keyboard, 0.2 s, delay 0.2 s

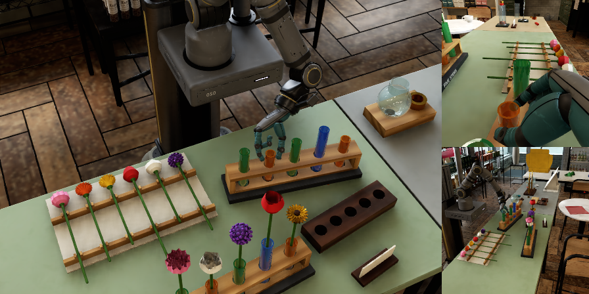R 118 998 840, 9 72 -69, -99 -2 -15, 16, tips 12 21 104, 12 61 106, 5 37 57. Base. Camera 1102, 0 75 66, 100 0 0

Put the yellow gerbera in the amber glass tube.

> a2 r22 w14 x6 thumb 0 4 0 index 0 -4 0
